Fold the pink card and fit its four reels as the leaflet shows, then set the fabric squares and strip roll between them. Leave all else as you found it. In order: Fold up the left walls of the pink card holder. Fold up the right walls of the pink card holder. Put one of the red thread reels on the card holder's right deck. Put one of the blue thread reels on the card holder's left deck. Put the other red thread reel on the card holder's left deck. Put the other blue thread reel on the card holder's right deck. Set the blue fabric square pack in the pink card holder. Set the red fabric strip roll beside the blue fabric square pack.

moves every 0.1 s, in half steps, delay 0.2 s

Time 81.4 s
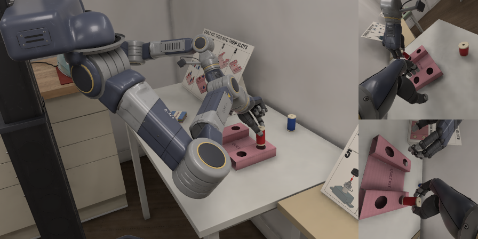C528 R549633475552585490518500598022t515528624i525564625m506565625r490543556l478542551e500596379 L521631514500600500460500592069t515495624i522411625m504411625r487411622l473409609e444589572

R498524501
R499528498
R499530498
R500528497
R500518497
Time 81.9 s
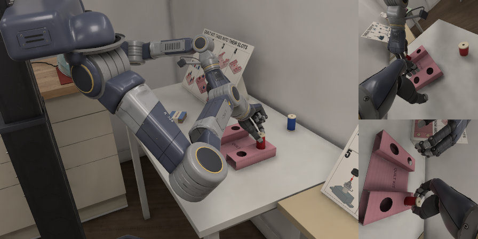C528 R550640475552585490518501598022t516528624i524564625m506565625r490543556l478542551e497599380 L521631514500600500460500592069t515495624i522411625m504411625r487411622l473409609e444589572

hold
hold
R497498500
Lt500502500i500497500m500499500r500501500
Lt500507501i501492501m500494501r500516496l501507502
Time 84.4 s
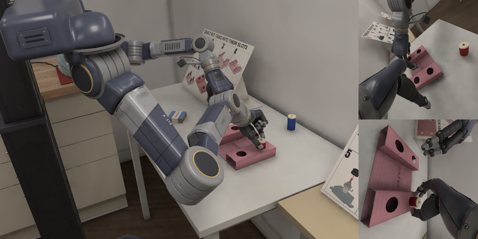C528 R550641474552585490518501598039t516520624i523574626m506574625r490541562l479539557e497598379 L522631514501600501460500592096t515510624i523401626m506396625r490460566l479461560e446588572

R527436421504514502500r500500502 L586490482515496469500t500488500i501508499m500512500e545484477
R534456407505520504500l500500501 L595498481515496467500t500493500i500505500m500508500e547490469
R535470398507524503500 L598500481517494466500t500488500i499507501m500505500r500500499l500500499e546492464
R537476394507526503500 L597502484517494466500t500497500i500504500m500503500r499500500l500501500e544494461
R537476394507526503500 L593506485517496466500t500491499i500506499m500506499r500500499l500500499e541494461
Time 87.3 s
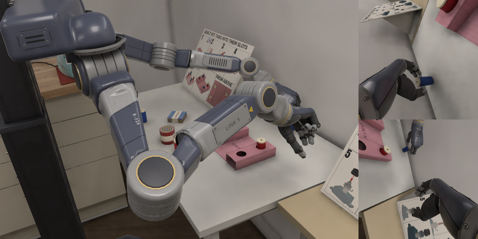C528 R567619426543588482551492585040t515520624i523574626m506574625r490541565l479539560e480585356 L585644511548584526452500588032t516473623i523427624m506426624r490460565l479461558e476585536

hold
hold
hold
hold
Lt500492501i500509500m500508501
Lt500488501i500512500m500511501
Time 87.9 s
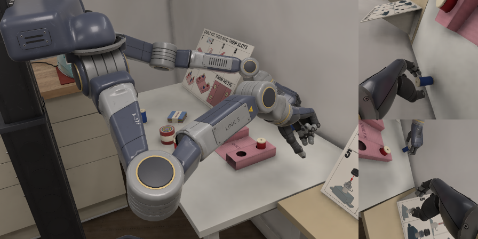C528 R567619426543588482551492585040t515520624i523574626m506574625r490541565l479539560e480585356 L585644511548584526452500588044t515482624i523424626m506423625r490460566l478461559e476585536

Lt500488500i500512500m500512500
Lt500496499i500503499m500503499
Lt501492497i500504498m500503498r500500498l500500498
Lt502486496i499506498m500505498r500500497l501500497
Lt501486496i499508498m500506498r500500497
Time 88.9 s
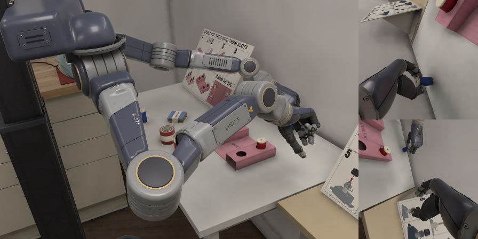C528 R567619426543588482551492585040t515520624i523574626m506574625r490541565l479539560e480585356 L585644511548584526452500588023t515471624i524434625m506434625r490460561l479460555e476585536

L496440501r500499497l500499498e500476527
L490416500e499466540
L477412499e493466549
L456432500500496500500r499499499l500499499
L426464497500494500500
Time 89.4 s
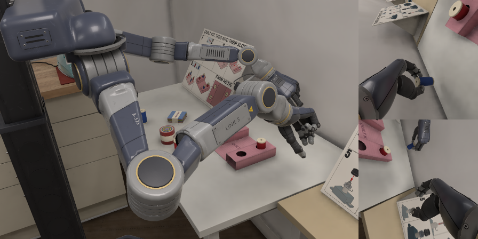C528 R567619426543588482551492585040t515520624i523574626m506574625r490541565l479539560e480585356 L582626511548584526452500588023t515471624i524434625m506434625r490459557l478459552e475579545

L405488495498492501500
L391496492498490501500r500498499
R498498501 L384498493500490500500
L381502492501490502500e438526547
L385506491500490503500e440530536
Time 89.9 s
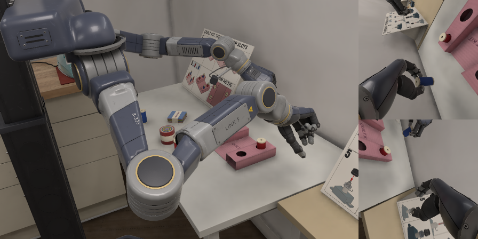C528 R567619426543588482551492585040t515520624i523574626m506574625r490541565l479539560e480585356 L558623509546583530446500584023t515471624i524434625m506434625r490457556l478458551e460583564

L401518493498492501500e445536523
L425530495500494500500
L459536498501496502500
L487534499
L497522500
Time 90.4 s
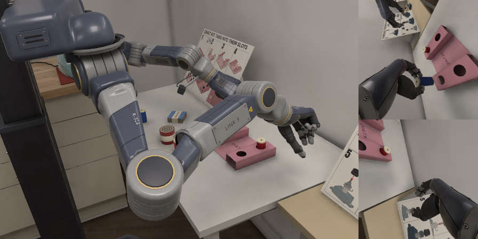C528 R567619426543588482551492585040t515520624i523574626m506574625r490541565l479539560e480585356 L535629508544584533440500580023t515471624i524434625m506434625r490457556l478458551e446592569

hold
hold
L498498501
hold
hold
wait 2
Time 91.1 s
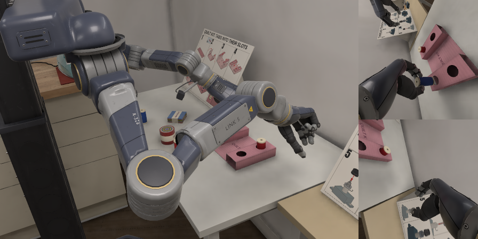C528 R567619426543588482551492585040t515520624i523574626m506574625r490541565l479539560e480585356 L535632508543584533440500580023t515471624i524434625m506434625r490457556l478458551e445593569

hold
L494506499
L492516499t502488497i498509498
L494520499
L497520500
L498524501
L498528504
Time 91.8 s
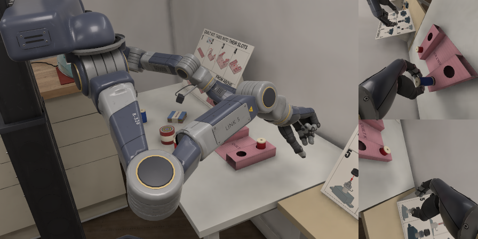C528 R567619426543588482551492585040t515520624i523574626m506574625r490541565l479539560e480585356 L534636507544584533440500580023t515472624i523434626m506434625r490457556l478458551e444596568

L498530504
L498528501
L498518501
hold
hold
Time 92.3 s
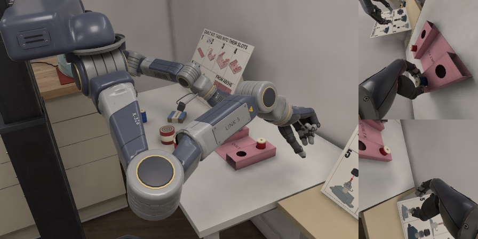C528 R567619426543588482551492585040t515520624i523574626m506574625r490541565l479539560e480585356 L535643508544584533440500580023t515472624i523434626m506434625r490457556l478458551e442599566

hold
Lt500494499i500504499m500503499
Lt501500500i500501500m500500501
Lt500501500i500498500m500498500
Lt500502500i500497500m500497500
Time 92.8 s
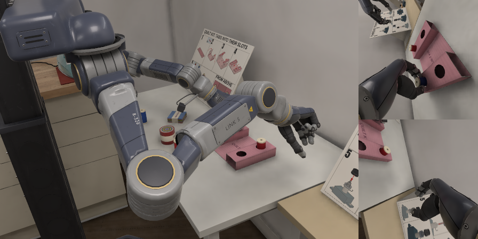C528 R567619426543588482551492585040t515520624i523574626m506574625r490541565l479539560e480585356 L535643508544584533440500580025t515473624i523434626m506434626r490457556l478458551e442599566

Lt500503500i500496500m500496500
Lt500506500i500492500m500494500r500501502l500501501
Li500492500r500503503l500501504
Li500493500r500501505l500501503
Li501496500r500501503l501501505
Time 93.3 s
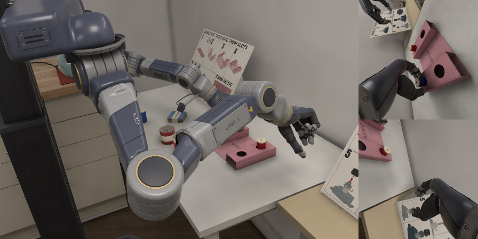C528 R567619426543588482551492585040t515520624i523574626m506574625r490541565l479539560e480585356 L535643508543584533440500580037t515479624i523427625m506427625r490458558l478459553e442599566

Lt500501500i501499500r500500502
L497474500t500508500i500495500m500492500r500500502l501501504
L497432500r500500502e517466517
L478414494498506501500r500500502e513456525
L447428481498514501500r500500502l500500501e494464529
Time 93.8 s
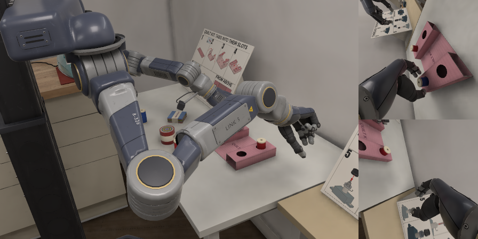C528 R567619426543588482551492585040t515520624i523574626m506574625r490541565l479539560e480585356 L535637508544584533440500580050t515485624i524420625m506420625r490459562l479461559e444596568

L420454471498522504500r500500502
L401480465499528506500r500500502
L391496462499530506500
L388502460497530507500
L389502459497532507500e459490522
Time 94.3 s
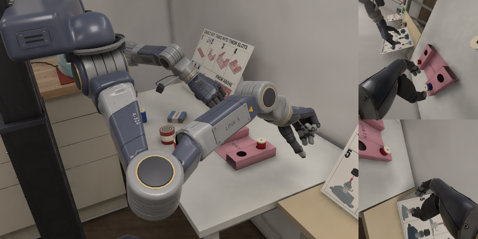C528 R567619426543588482551492585040t515520624i523574626m506574625r490541565l479539560e480585356 L513626499547586522458499591054t515488624i523419625m506419625r490459565l479461560e436591575

L392504460497534507500e466482522
L401512463497530507500
L415524465498520504500
L437534471500512503500
L463538480
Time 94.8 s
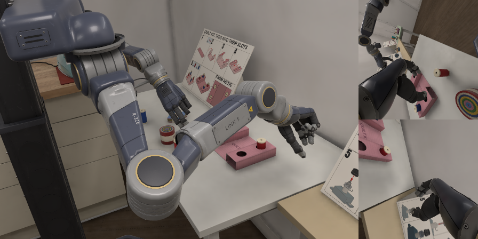C528 R567619426543588482551492585040t515520624i523574626m506574625r490541565l479539560e480585356 L486629488547588508484500599054t515488624i523419625m506418625r490459565l479461560e426590579

L483530487
L494516495
L497506500
hold
hold
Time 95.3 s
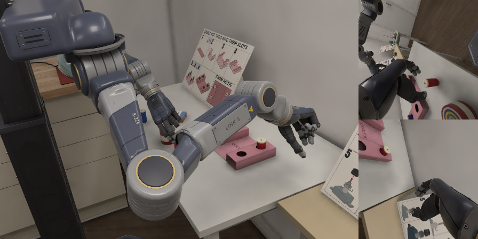C528 R567619426543588482551492585040t515520624i523574626m506574625r490541565l479539560e480585356 L481635485546588507486499599054t515488624i523419625m506418625r490459565l479461560e423594577

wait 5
L506520501t500498500i500501500m500501500
L510540503t500494500i500503500m500503500l500500499
L508538504t500497500l501500500
L502526503t500497500
L498514501t500492499i500505500m500505499r500500498l500500499
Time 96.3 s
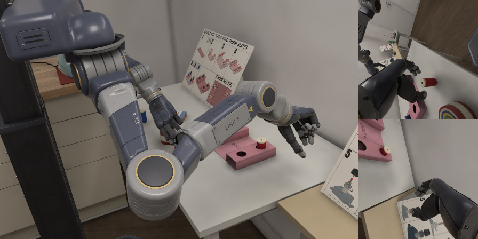C528 R567619426543588482551492585040t515520624i523574626m506574625r490541565l479539560e480585356 L483641485546588507486499599049t515484624i523421625m506420625r490459565l478461559e423595577

L497504500t500498500i500501500m500502500r500501500l499500500
Lt500493499i500504499m500504499r500500499l500500499
L500500500t500504500i500499500m500499500r500500502l500500501
Lr500500501l501500501
Lt500505501
